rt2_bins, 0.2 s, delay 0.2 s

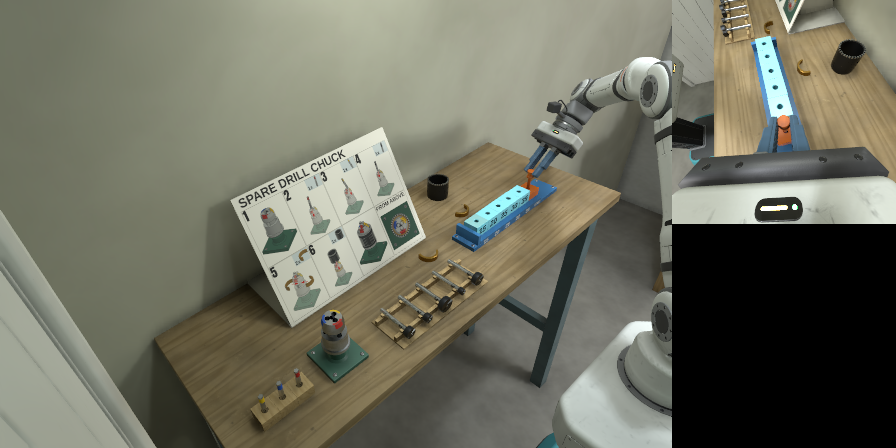R 539 -267 996, 12 69 -71, 99 -17 1, 16. Base. Camera 2 753 1690, 65 -45 -61, -63 -77 -9

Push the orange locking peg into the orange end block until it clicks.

0 128 128 118 128 128 128 255 128 128 128
